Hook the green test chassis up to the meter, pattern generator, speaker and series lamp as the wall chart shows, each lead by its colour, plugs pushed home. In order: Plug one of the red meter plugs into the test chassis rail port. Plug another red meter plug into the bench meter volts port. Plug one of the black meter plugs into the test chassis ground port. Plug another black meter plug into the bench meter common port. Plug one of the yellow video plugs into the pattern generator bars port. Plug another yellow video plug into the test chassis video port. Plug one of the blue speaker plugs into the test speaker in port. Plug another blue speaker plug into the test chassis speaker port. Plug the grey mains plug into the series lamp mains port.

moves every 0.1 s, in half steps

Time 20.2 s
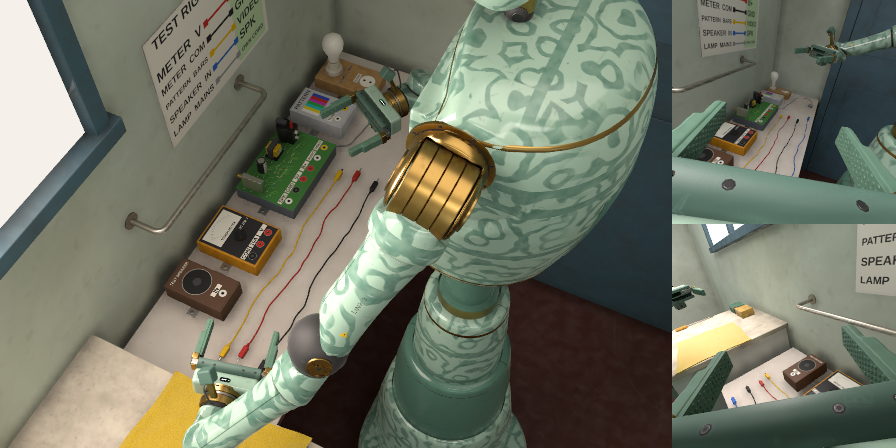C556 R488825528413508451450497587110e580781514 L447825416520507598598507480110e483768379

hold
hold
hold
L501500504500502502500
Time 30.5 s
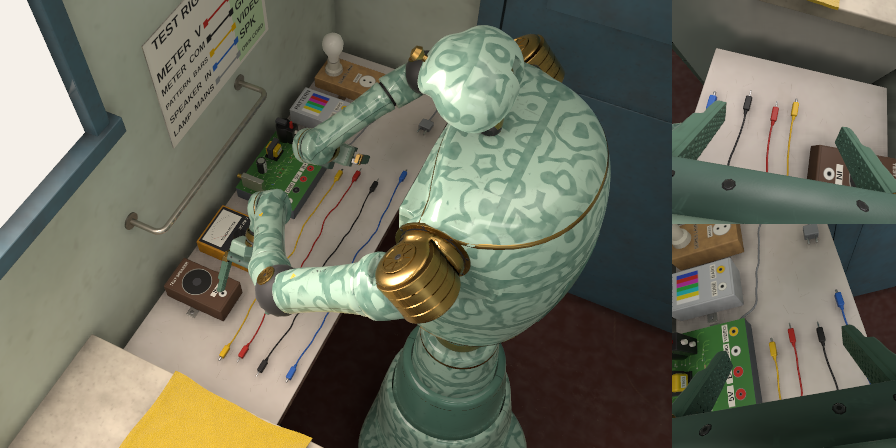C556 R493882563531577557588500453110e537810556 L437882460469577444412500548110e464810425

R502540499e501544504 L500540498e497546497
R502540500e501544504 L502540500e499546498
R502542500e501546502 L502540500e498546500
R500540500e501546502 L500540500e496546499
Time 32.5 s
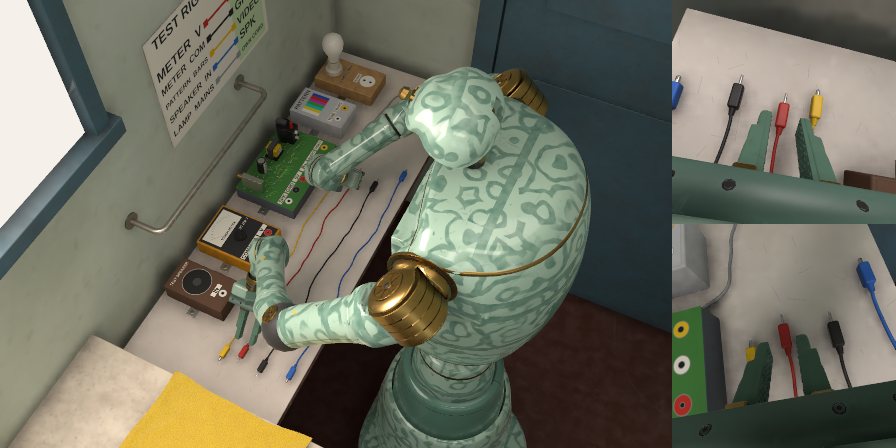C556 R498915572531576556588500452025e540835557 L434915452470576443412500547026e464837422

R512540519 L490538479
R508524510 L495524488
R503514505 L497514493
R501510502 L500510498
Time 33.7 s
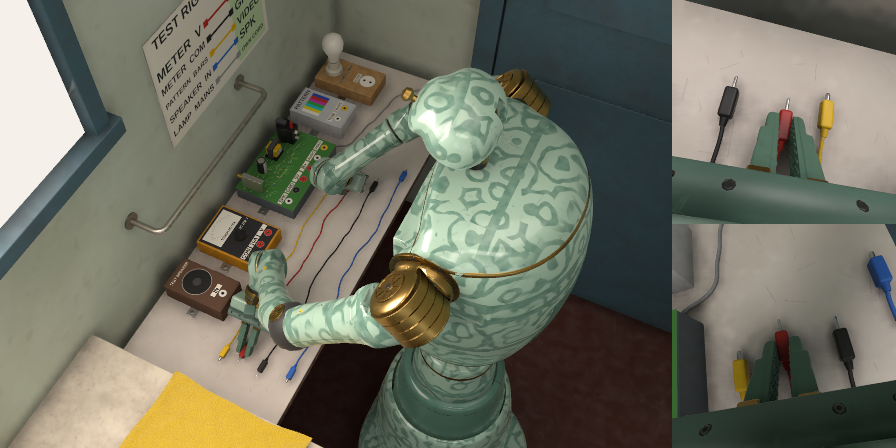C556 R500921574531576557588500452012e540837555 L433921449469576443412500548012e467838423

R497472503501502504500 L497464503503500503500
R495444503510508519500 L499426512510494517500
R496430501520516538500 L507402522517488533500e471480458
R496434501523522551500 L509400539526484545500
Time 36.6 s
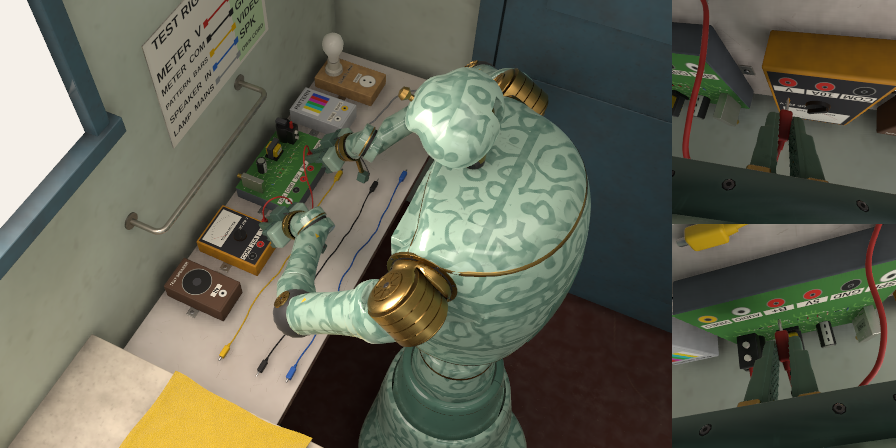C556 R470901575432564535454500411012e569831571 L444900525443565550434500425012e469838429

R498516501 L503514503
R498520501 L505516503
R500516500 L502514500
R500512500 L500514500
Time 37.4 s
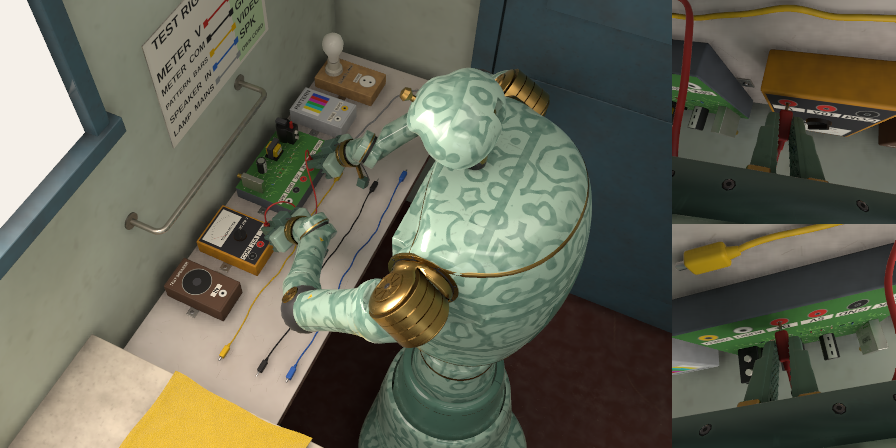C556 R470906575432564535454500411012e568834568 L445906526442564551434500425012e472839432

L500510498
L500506498
hold
hold
hold
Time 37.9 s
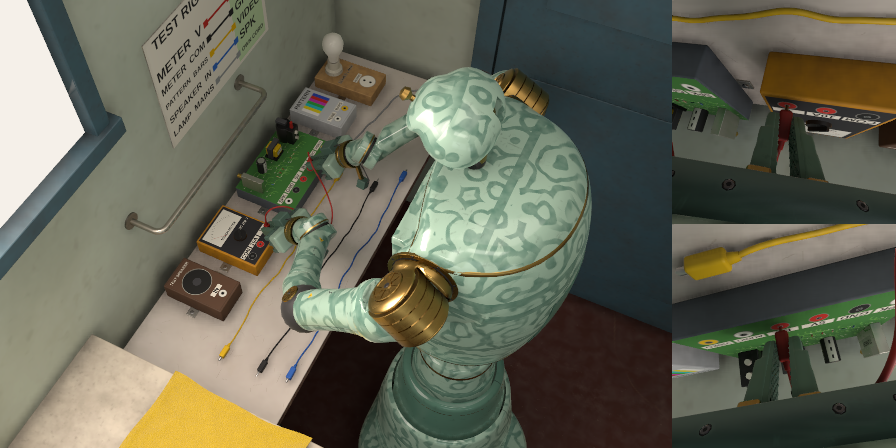C556 R470907575432564535454500411012e568835568 L445906526442564551434500425012e472839433

R500510500499500498500 L500512500497500495500
R500518500497500493500 L500518500494500492500
R500522500494500490500 L500522500492498490500
R500524500494500490500 L500526500494498490500
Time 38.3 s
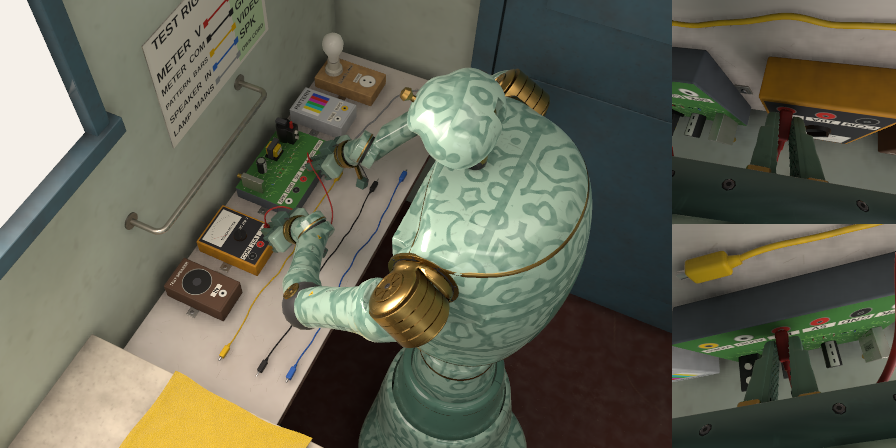C556 R469909575434567534454500411012e566834568 L445908526444567549434500425012e473839434

R502520500500500500500 L500520498500500500500
R502518499504500509500 L500520498507500506500
R502516500500500502500 L500520498502500500500
R500518500496500493500 L500518500494500492500
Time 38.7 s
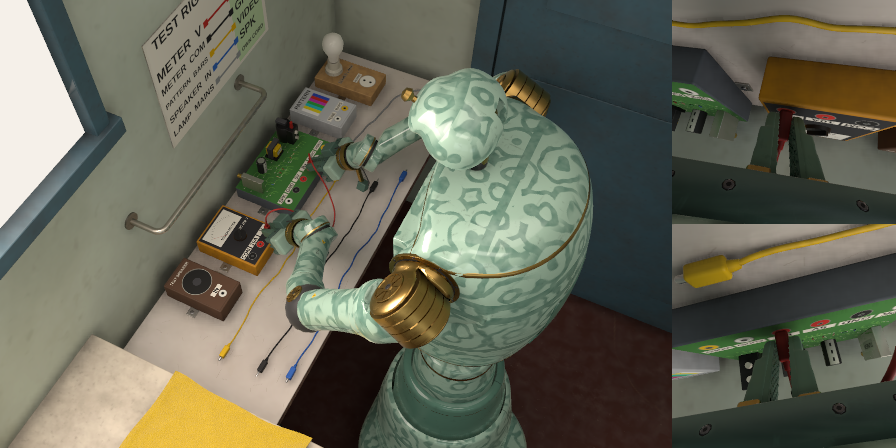C556 R470909575431563536454500411012e567836566 L445908526441563551434500425012e474840433

R500518500496498491500 L500520500492500490500
hold
hold
R502508500498500500500 L500510500499500498500
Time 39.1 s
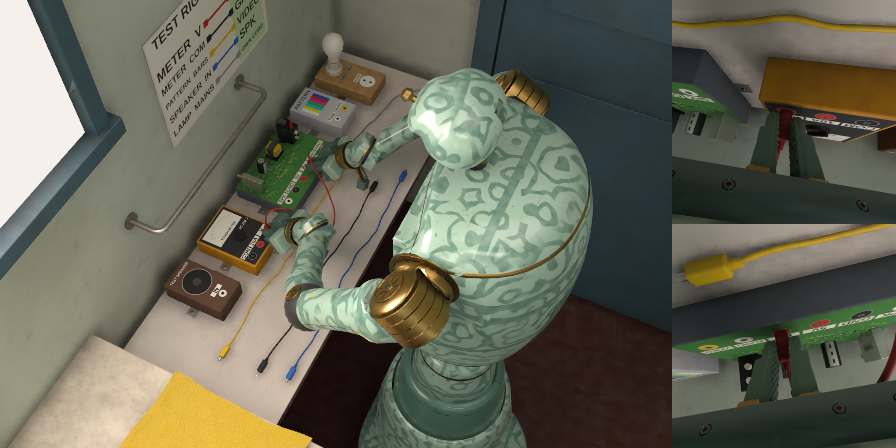C556 R470909575432565535454500411012e567835567 L445908526442565550434500425012e474839434

R502502500500500502500 L500502500500500498500
R500498500 L500500500500500498500
R500496500 L500498500
hold
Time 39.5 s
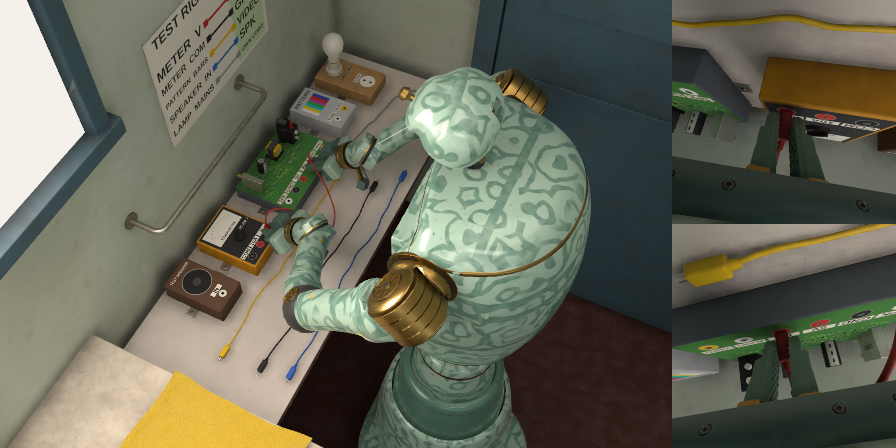C556 R470909575432565535454500411012e568836567 L445908526443565550434501425012e473840433

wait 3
L500496500
hold
hold
R502496500501500502510 L500496498501500502510
hold
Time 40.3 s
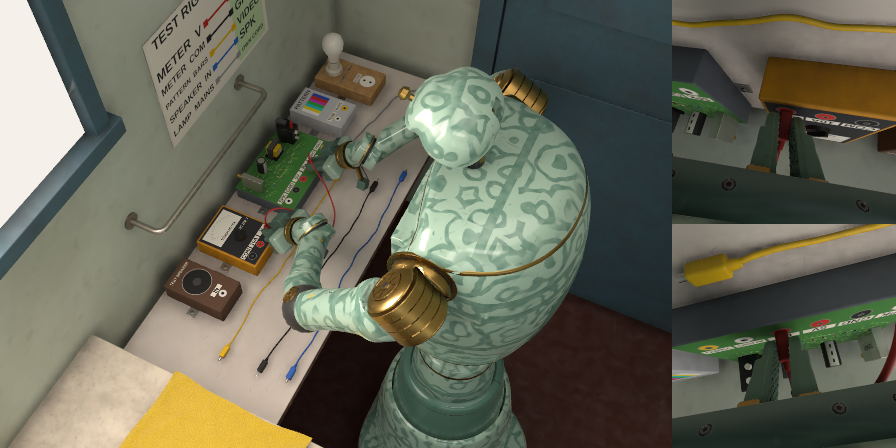C556 R470909575432564535454500411016e568835567 L445908526443565550434501425020e473840433

L502498499500500500500
hold
R507496496 L505494495
R519484488e516488512 L516482485e487500478
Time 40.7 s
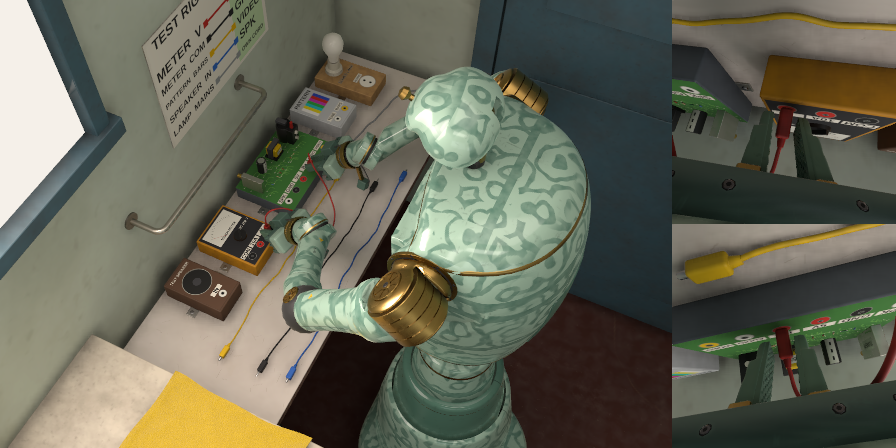C556 R470908575432564535454500411022e569835567 L445907526443565550434501425022e473840432

R535468482508498494500 L532464469493502504500e482502465
R551456477523496483500 L547446449478504513500e487508460
R555456478538492470500 L546444429458506521500e496510466
R549466483551486457500 L528456414438508527500e501510478
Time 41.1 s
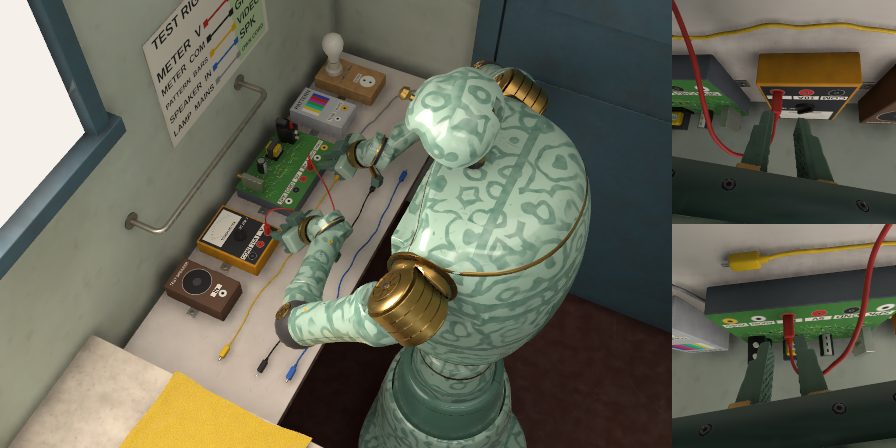C556 R480900571438566543458518411022e574831571 L453897515438567542433483428022e470841424

R540476489555484443500 L511474408426512526500e505508489
R536484486552482436500 L499486407420514518500e506508493
R535488484545480432504 L492490410418514507504e507506496
R535490482537480429500 L494494412418516497500e507506496
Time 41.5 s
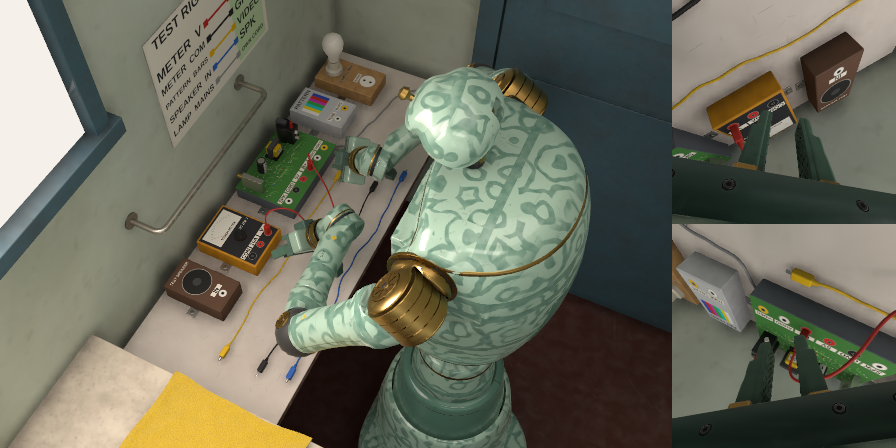C556 R488896568460569561489562422023e568833570 L454893495432572510431441458026e470842421

R534494479530480425500 L493496414420518489500
R532498477522480425500 L491498418425520480500
R533502475512478423500 L491502418429522471500
R533504475506478423500 L493504416434522464500e503508480
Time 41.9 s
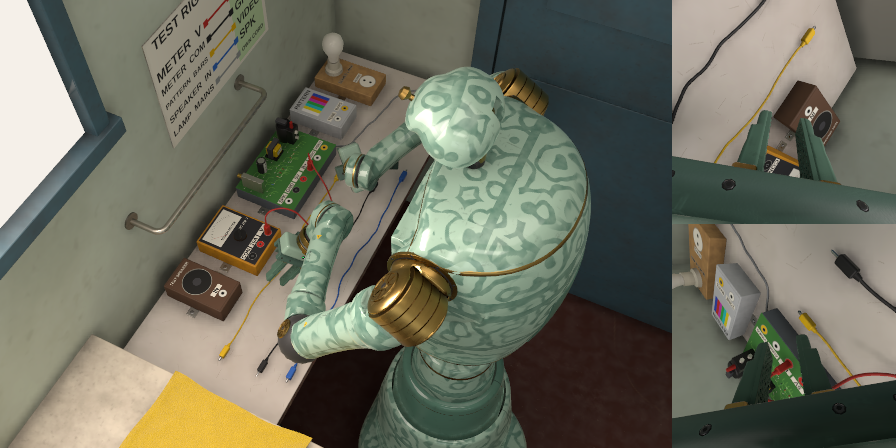C556 R494895564485572568532569434026e560837564 L452892480439577482422437498026e471844418

R531508472497476425500 L493508416442524458500e492502473
R530514470489474425500 L493516416450526451500e469482468
R529524472482474428500 L493530416459526449500e455468465
R527534473477474433500 L494548421467524449500e461468466
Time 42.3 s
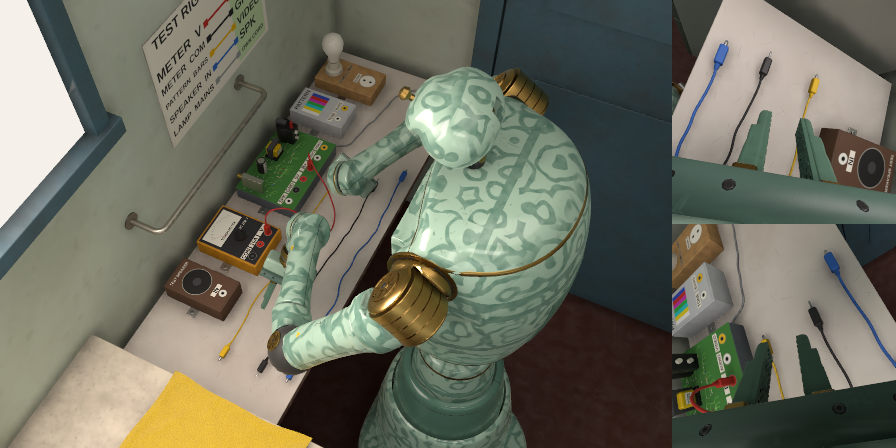C556 R502898558516576563577530444026e553840559 L450896460461582458410477538026e466841411

R520538478477478447500 L496554439477518458500e481486475
R511534486483486467500 L499544469488510474500
R505524495490494483500 L503528488496504489500
R502510499 L502512499
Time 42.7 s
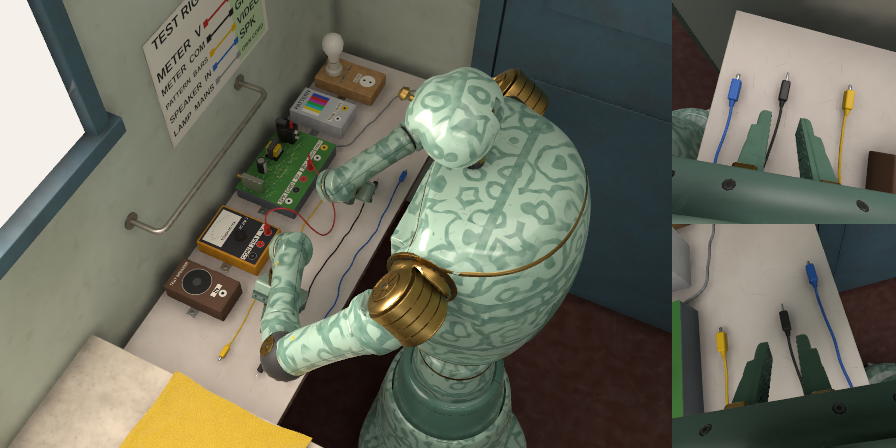C556 R505905555531576556588500452026e549842555 L450905452474584452412500547026e464840408

L500502498500500500500
L500500500
hold
hold
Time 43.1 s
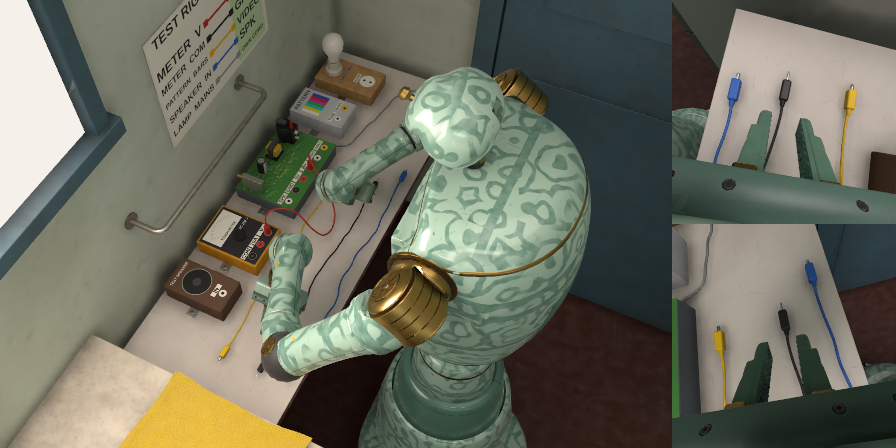C556 R505906555531577556588499452026e549842555 L450906452474584452412500547026e464840408

R510520517 L492516482495500503500
R520540536502498500500 L482536463490500506500
R526556545 L476554453486500507500
R526560545500498502500 L476558453486502509500
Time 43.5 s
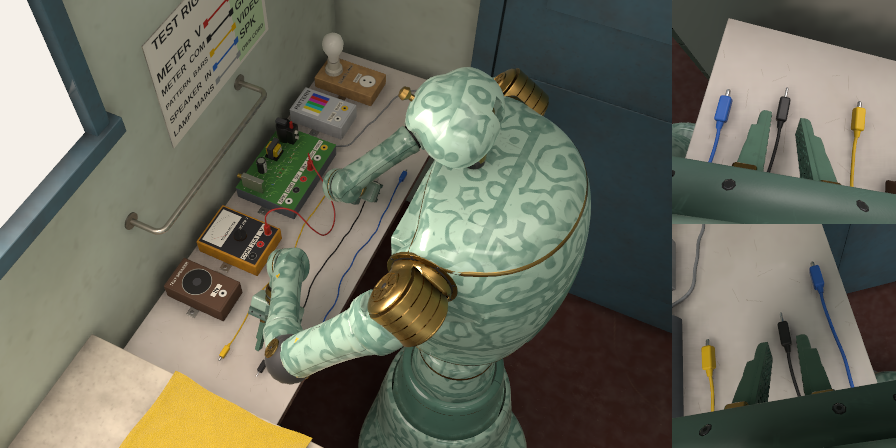C556 R508913561531576557588500452026e551842556 L446913445472580446412500547026e466841408

R519548533 L484546465
R510530519 L490528479
R504516507 L496516491500500500500
R501510502 L499512498
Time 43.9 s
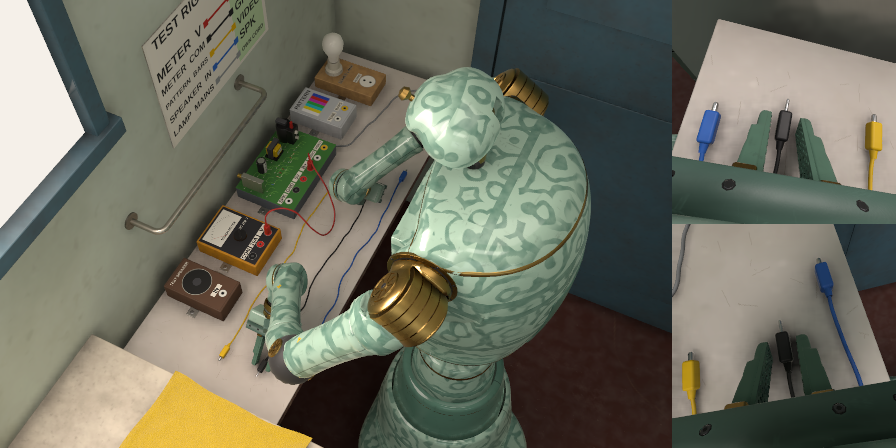C556 R511921566530576557588500453026e552842556 L444921440469577443412500548026e468843408

R500506500
R500508500 L501504502
hold
R502508500500500502474 L502504500500500500474
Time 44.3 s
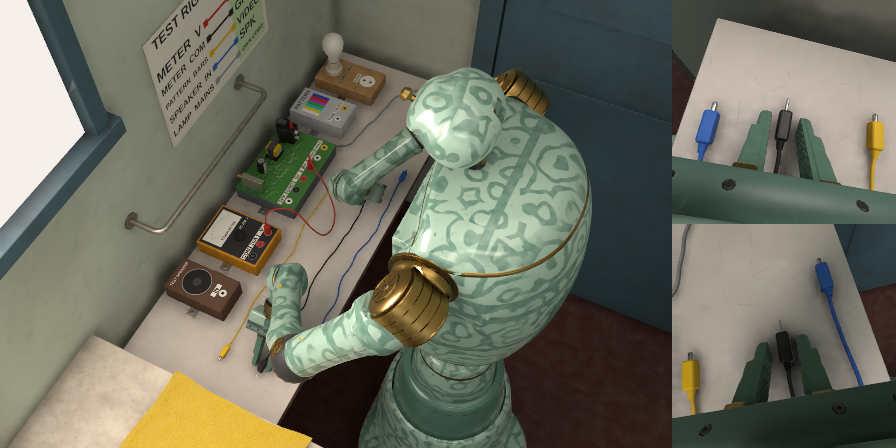C556 R511921566530576557588500453026e552842556 L444921440469576443412500548026e468843409

hold
R500508500
hold
hold
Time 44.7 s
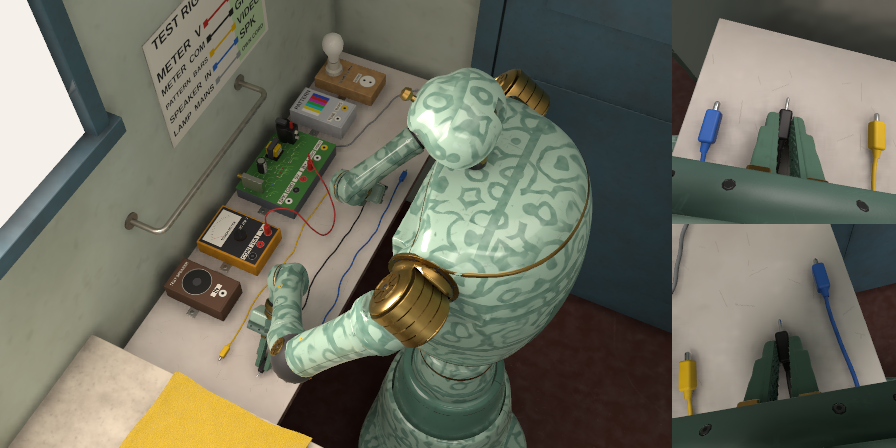C556 R512921565531576557588500453012e552842556 L444921440469576443412500548012e468843409

hold
R495490503 L497484503502500500500
R495468503501502506500 L497460505503498503500
R493436503510506519500 L497426512510492519500
R490416500518512535500 L500404518518484535500
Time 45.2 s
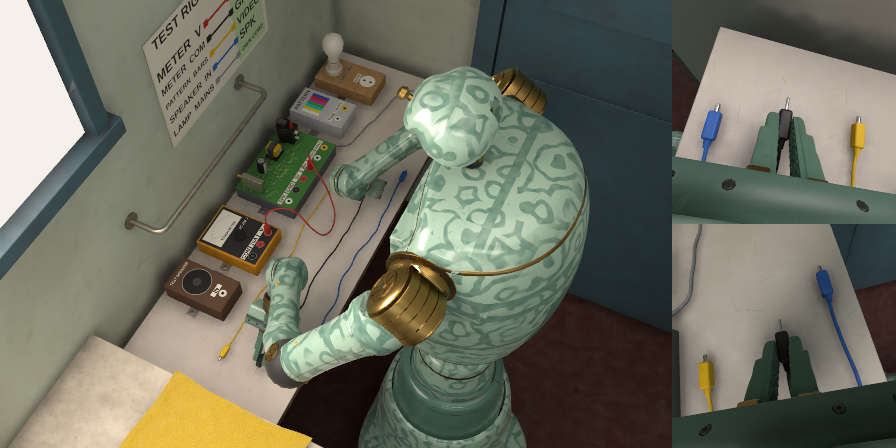C556 R510914566526577558587507452012e556841559 L444913442466577446411494546012e466842404

R484416498522516548500 L499404531526478545500
R478426499520516556500e534486522 L496418542534474549500e497498495
R470436497514516563500e530486521 L497434555541474551500
R463444493509516566500e527488517 L499446566548474548500
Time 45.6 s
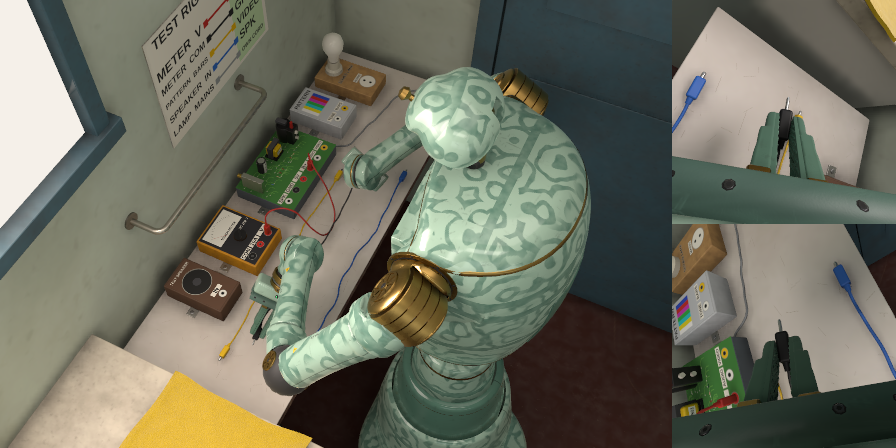C556 R505898565503575566570546446012e563838565 L443895450449575457414454523012e466842402

R456452488500516568500e522490513 L503460573553474543500
R450462486492516568500e518488512 L503472577557476538500
R444476483484514568500e514490511 L504486579562478533500
R439486480478512567500e510490509 L504494581567478528500
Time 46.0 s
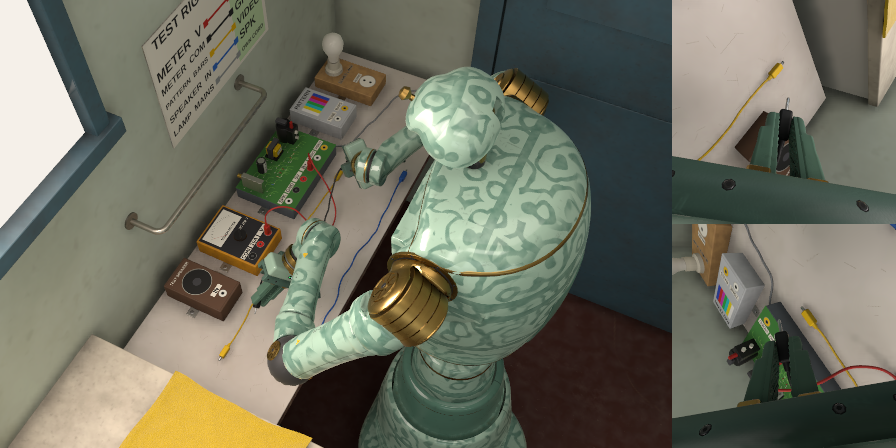C556 R495890562474572565533570436012e567836567 L444889466434572477431430482012e467842408

R437496479471510563500e510492509 L504500581569480520500
R437502479463510561500e510492509 L503502583572480515500
R437508481456510557500e510492509 L501508584574482509500
R434512484450508554500e509492506 L498510588574482501500
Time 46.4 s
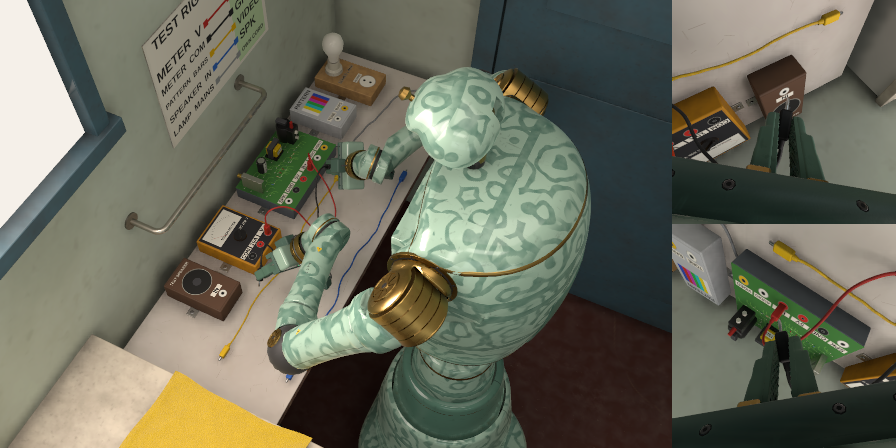C556 R481891558448569550496557418012e569835568 L444890484427568502445444438012e467842413

R431520488445508549500e503494505 L489518590573484495500
R432526494441506542500 L483524590570486490500
R436530501443504532500 L473530580561488486500
R443530505451504523500 L467534562549492485500
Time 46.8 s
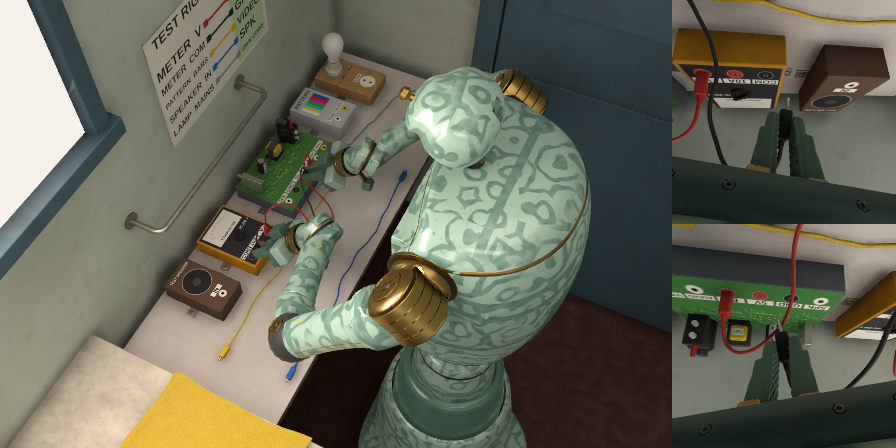C556 R466896557429566526479516403012e568834568 L441895503430566527453485413012e467840419

R461524507468502513500 L470528538531496491500e493490513
R478516505486500505500 L481518518515498495500
R491508504496500501500 L490508506505500497500
hold
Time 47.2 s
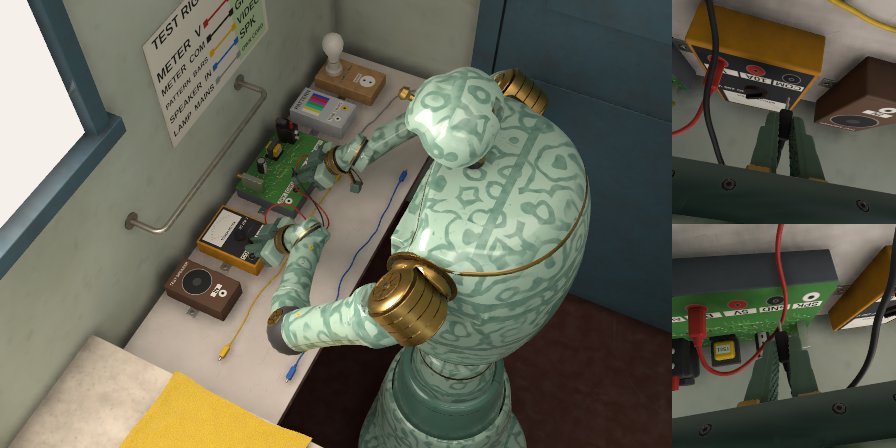C556 R461900558425564517478500403012e565835567 L436899508432565535454500411012e466839421

hold
hold
hold
hold
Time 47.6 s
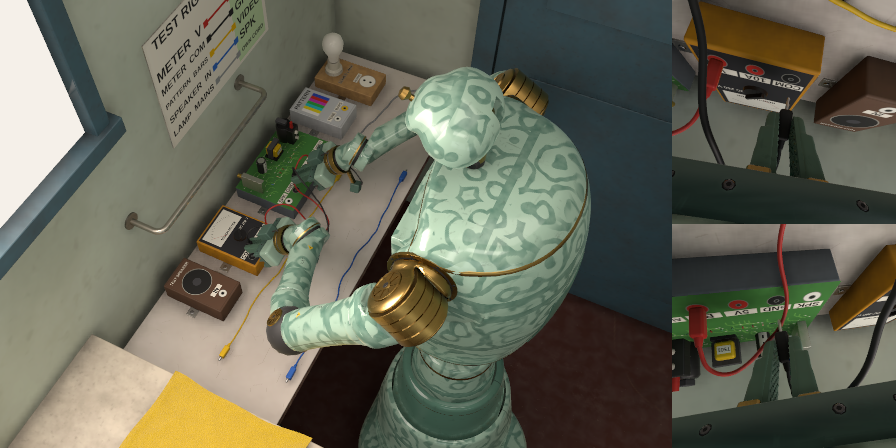C556 R461900558426564517478500403012e565835567 L436899508432565535454500411012e466839421

hold
L502502500
hold
hold
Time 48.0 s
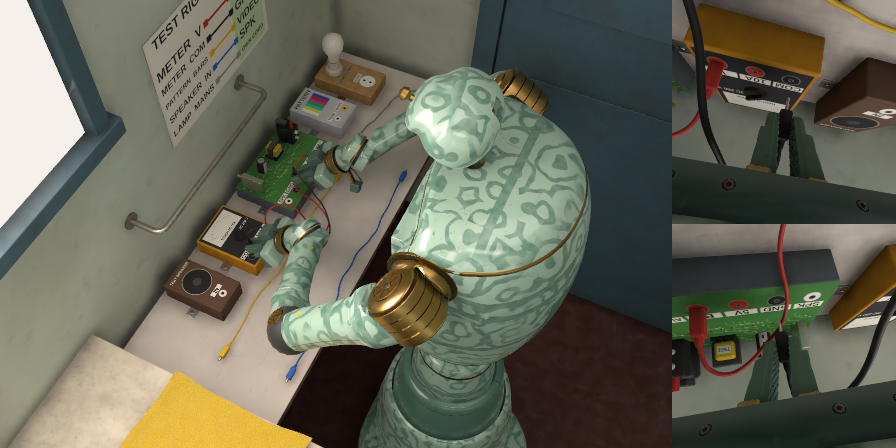C556 R461900558426564517478500403012e565835567 L436900508432565535454500411012e466839421

hold
hold
hold
hold
R500510498 L500508500
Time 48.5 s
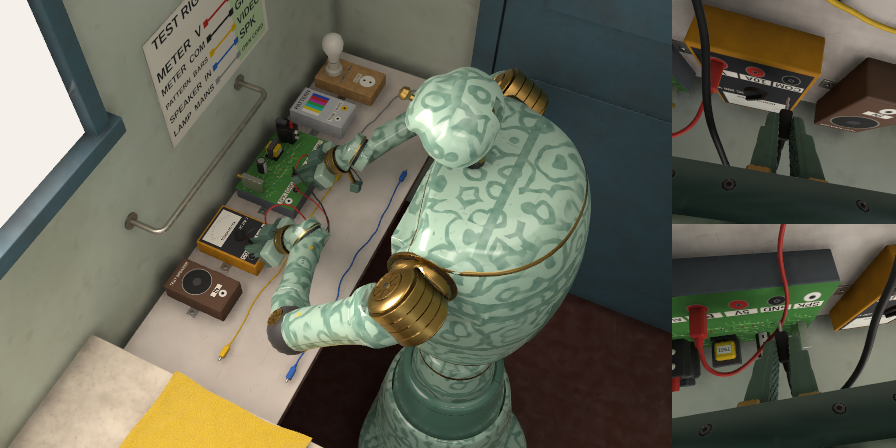C556 R460901558426564517478500403012e565835567 L436900508432565535454500411012e466839421

R501520496498502500500 L500518500501500502500
R501522496 L500518500
R500516498 L500514498
R500514500 L502512500
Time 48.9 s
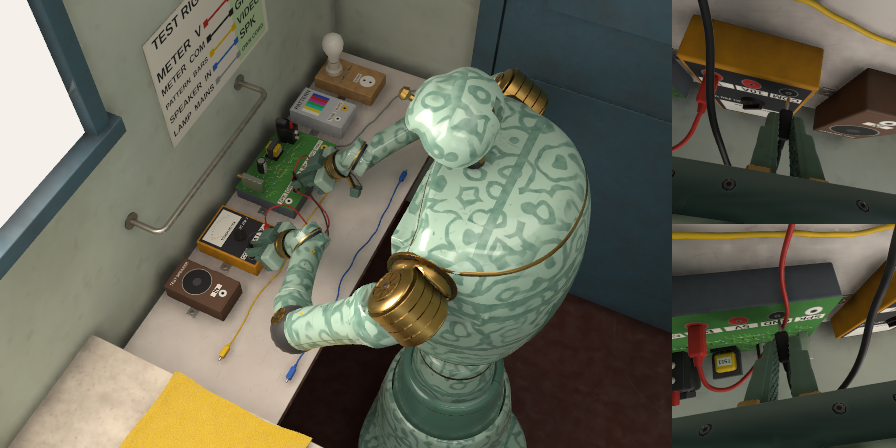C556 R461905558426565517477499403012e564837565 L436904508432564535454500411012e468840422

R500514500 L502514500
R500514498 L502514500
R502514499 L500514498
R502512499 L500512498
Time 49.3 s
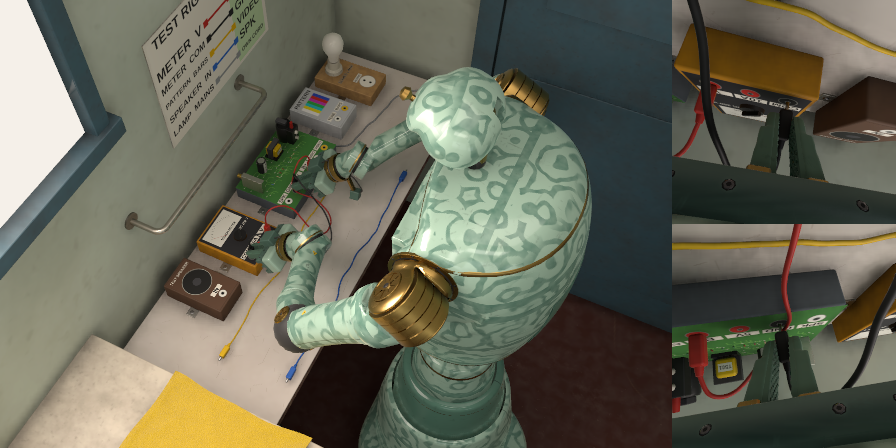C556 R460907558425564518477500403012e564839563 L436906509431564536454500411012e469841423

hold
hold
hold
hold
R500512498499500496500 L498510500497500495500
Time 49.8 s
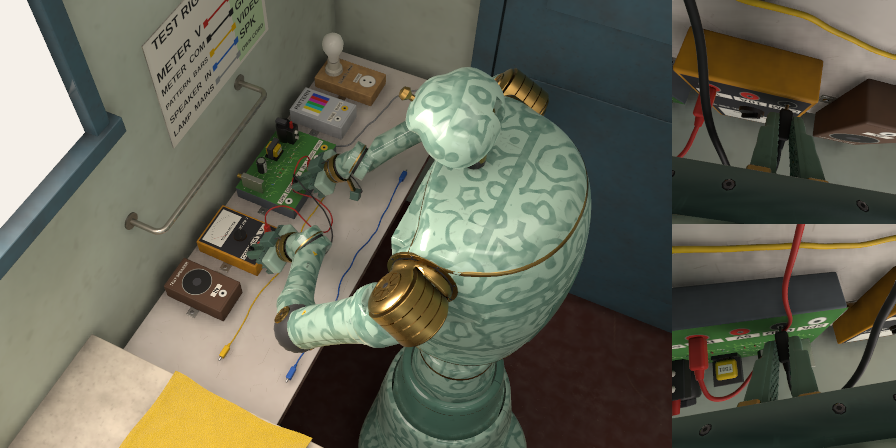C556 R460908558425564518477500403012e564839563 L436906509431564536454500411012e469841423

R500518498498500491500 L498516500496500491500
R500522498496500489500 L500520498495500488500
R500526498496500489500 L500524498
R500526498498498500500 L502522499500500500500
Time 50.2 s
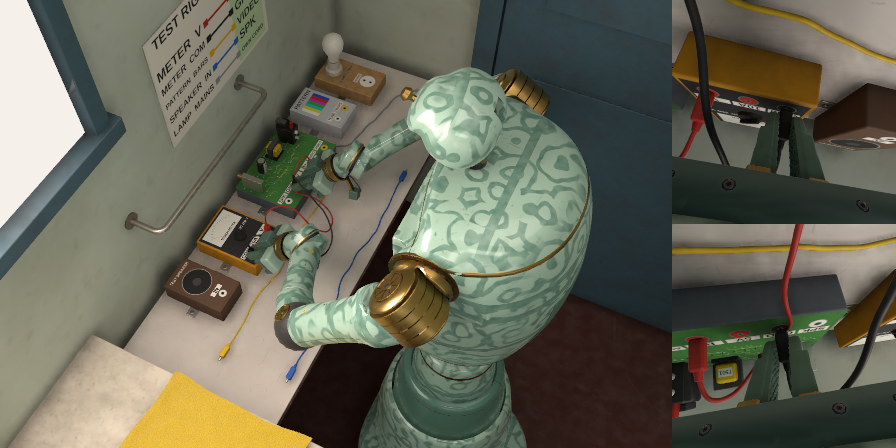C556 R460908558428567518476500403012e562838564 L436908509434567534454500411012e469840424

R502524499500498508500 L502516499504500507500
R500522498500500502500 L500516498500500500500
R500522498496500489500 L500516500496500491500e495494505
L500516500496500491500
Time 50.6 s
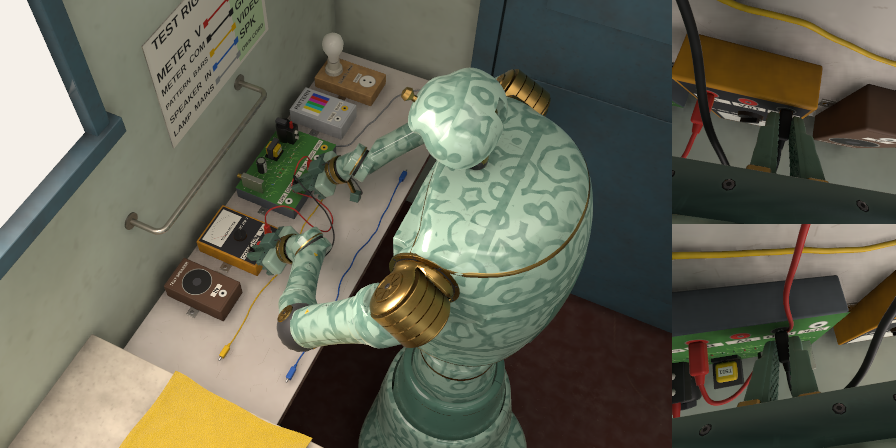C556 R460909558425564518477500403012e563840562 L436908509432564535454500411012e470841424

hold
hold
R500524498495500486500
R500526498490500479500e468478515
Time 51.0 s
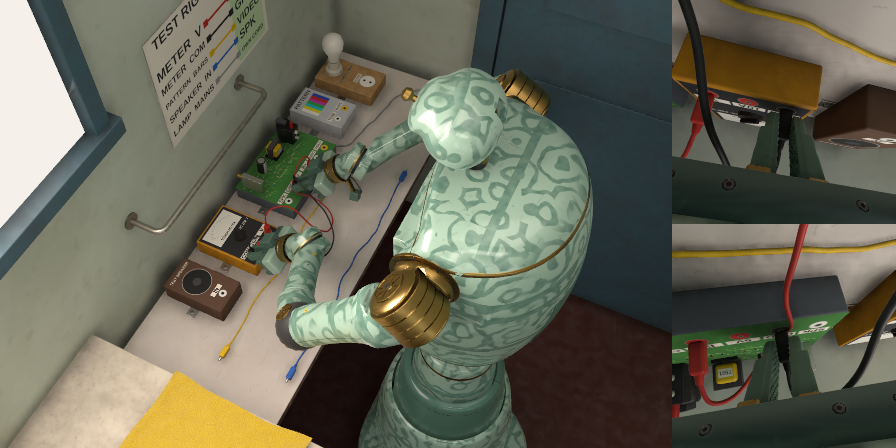C556 R460909558426565517477499403012e562839563 L436908509432564535454500411012e470841424

R500528498492500490500e482490506
R502526499495500505500
R500526498500500510500
R500526498507500506500
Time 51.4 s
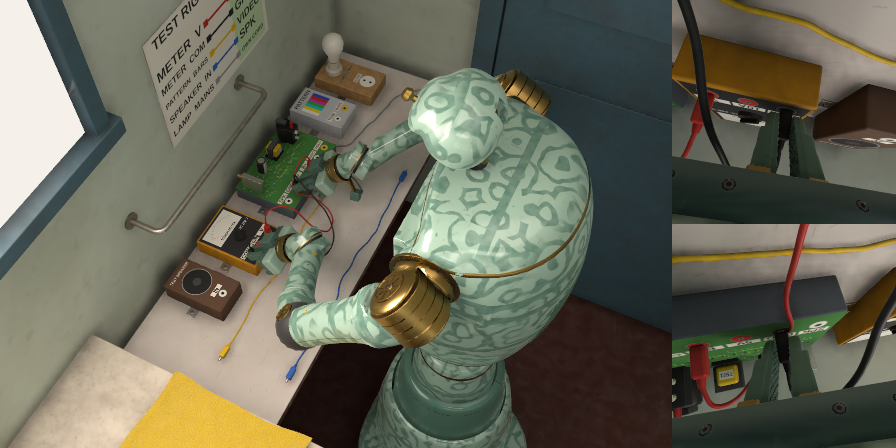C556 R461909558425564516477496403012e564840563 L436908509432564535454500411012e470841424

R499526498510500494500
R497526497507500481500
R498526500498500483500
R498526500489498493500
